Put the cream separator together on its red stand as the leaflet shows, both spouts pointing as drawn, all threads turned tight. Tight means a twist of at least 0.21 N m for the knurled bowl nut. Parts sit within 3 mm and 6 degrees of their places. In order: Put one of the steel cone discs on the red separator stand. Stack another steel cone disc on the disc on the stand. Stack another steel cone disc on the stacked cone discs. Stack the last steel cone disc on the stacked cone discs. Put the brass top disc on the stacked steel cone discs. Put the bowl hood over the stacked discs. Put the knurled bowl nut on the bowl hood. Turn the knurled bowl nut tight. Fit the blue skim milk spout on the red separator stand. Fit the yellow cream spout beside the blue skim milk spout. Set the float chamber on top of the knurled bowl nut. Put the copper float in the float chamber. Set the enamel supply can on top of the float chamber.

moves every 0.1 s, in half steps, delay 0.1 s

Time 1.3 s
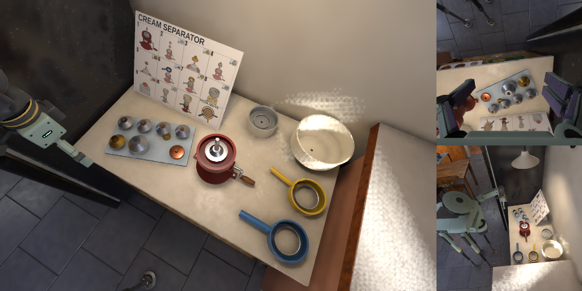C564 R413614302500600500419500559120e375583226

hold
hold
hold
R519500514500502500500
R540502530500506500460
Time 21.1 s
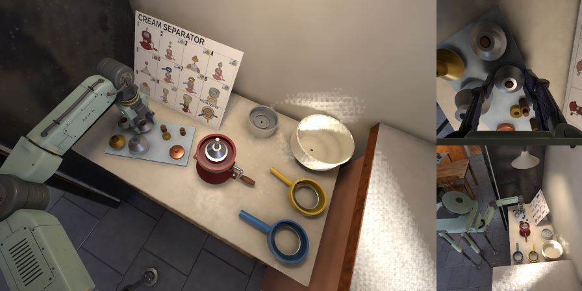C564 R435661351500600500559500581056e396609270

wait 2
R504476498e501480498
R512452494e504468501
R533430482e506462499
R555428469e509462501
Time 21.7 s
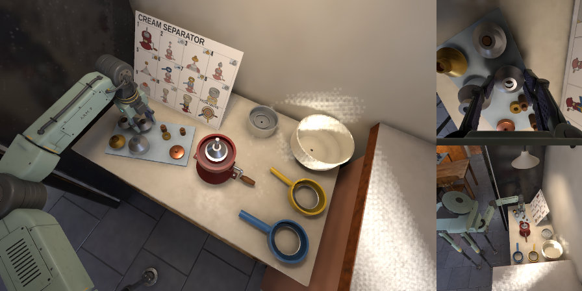C564 R436657351500600500559500581056e396605270

R568426461e512458501
R575430458
R579432456
R582434456e525464511
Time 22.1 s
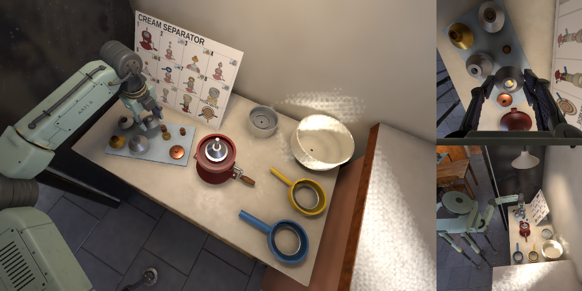C564 R447644345500600501559499581056e398597270

R581436453e529460511
R583438454e532458511
R583440454
R584440453
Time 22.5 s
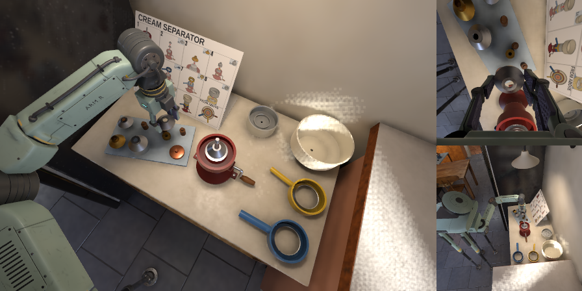C564 R466629334500600501559500581056e403590272

R584444453e542464513
R587444452e547462514
R588448451e551462515
R588458451e551468515
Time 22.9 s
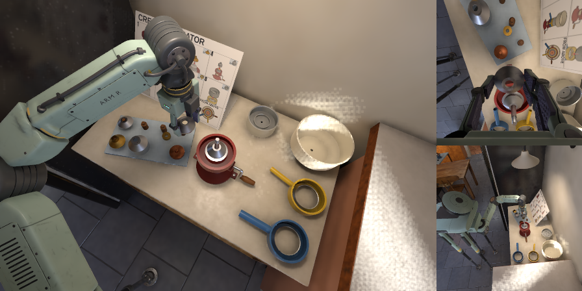C564 R483617324500600500559500581056e412582275

R581478453e549476514
R572498459e542486513
R551520471
R528530486
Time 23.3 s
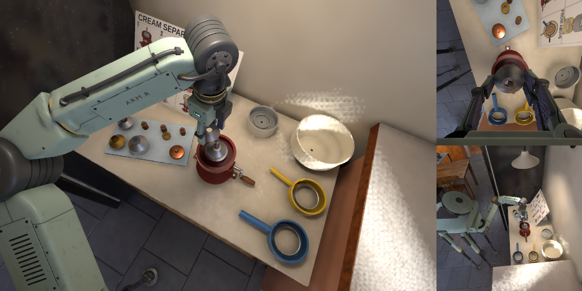C564 R500612315500600500559500581056e422577278

R508526496
hold
R500500500
hold
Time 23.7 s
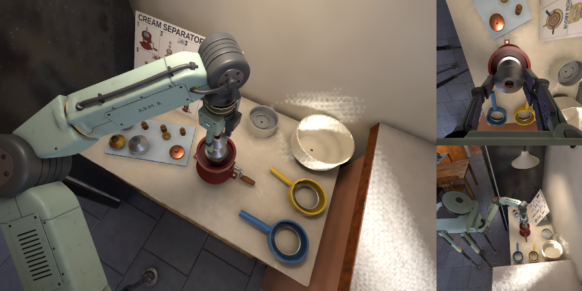C564 R503616313500600500559500581056e423579279

R500502500
R502512501
R502526501
R503540500
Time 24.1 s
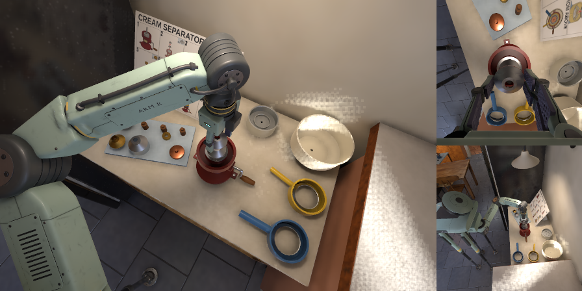C564 R504617313500600500559500581056e423579279

R501552498e491520506
R500554500e490518503
R500550500
R500530500
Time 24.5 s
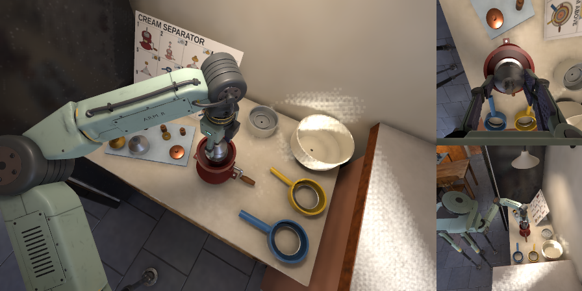C564 R504627313500600500559500581056e421583281

R500510500
hold
hold
R500500500500500500510
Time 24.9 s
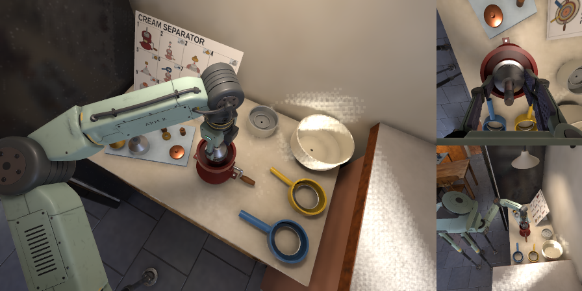C564 R504630313500600500559500581056e421585281

hold
hold
hold
hold
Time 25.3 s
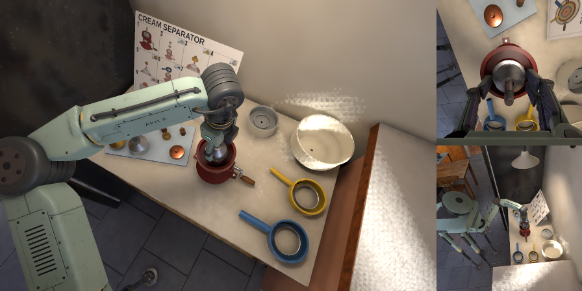C564 R504631313500600500559500581066e421585281

hold
R496480502
R485464507
R459468519500500500503e478492486
R431488534e460500480
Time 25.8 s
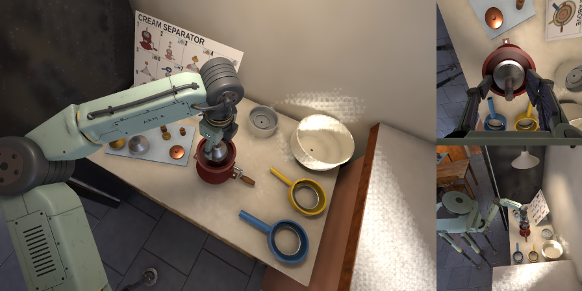C564 R503628313500600500559500581066e420584280

R407504546e446512475
R396514550e443520473
R397520549e447522474
R395524549e449526475
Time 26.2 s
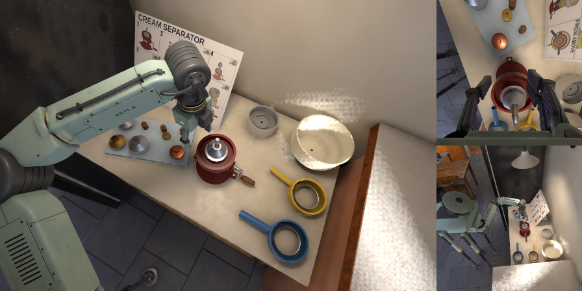C564 R488626320500600500559500581069e410586276

R396526548e455526477
R395528549e461520476
R399528547e467518478
R396528550e470520480
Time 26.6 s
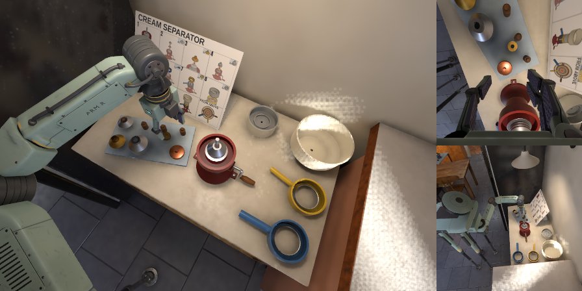C564 R465631332501600500559500581069e401591270

R397530549e477524488
R396532550e479522487
R400534548e484522491
R397536549e490522497
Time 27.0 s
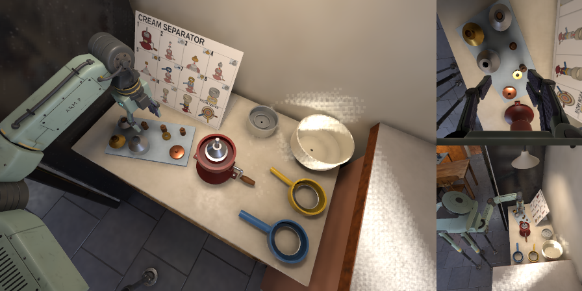C564 R443638342501600500559500581069e396595267

R404540546e494520501
R408544544
R431544534
R453538523
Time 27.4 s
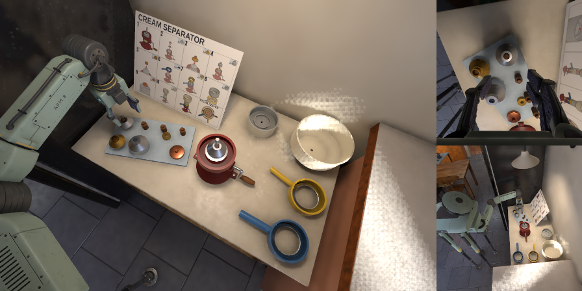C564 R425645350501600499559500581069e394600267

R480524510
hold
hold
hold
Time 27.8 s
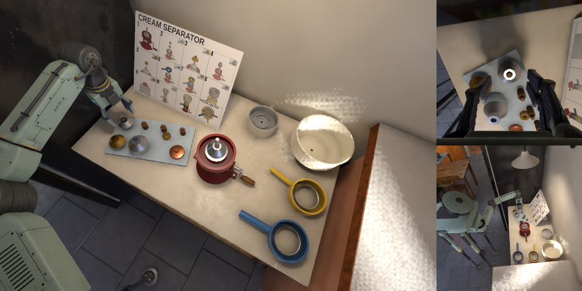C564 R417651354500600500559500581069e394603268

hold
R500522503
R500544503
R500554503e498520503
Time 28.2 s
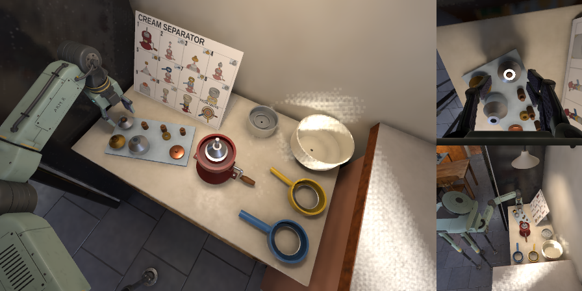C564 R417652354500600500559500581069e394604268

R500546500
R500528500
hold
R500500500
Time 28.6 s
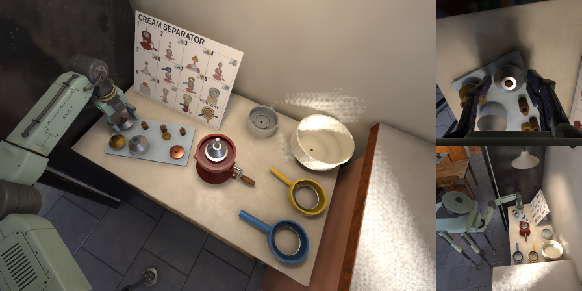C564 R417661354500600500559500581069e393608267

hold
R500498500500500500482
R500500500
hold
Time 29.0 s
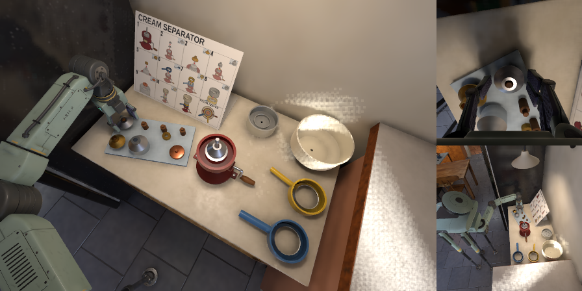C564 R417661354500600500559500581068e393608267

hold
hold
hold
hold
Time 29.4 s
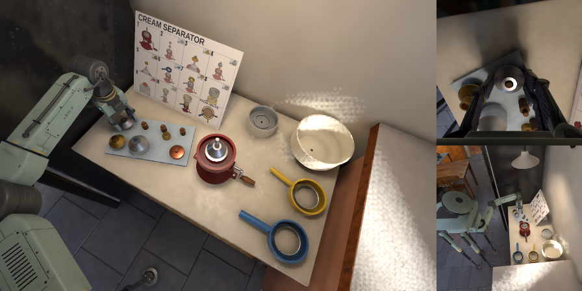C564 R417661354500600500559500581056e393608267

hold
R504476498
R515452493
R539432481
R564430470e504462498
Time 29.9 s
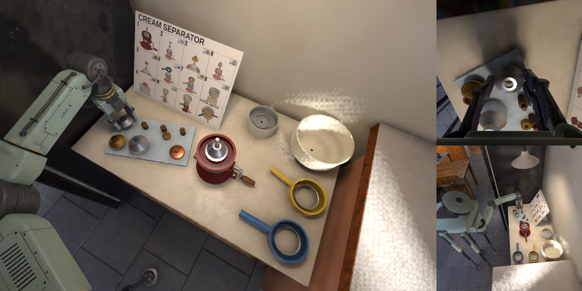C564 R418657354500600500559500581056e393606267

R579432463e505460496
R587436459e510464503
R591440457e514466505
R592442456e519466509
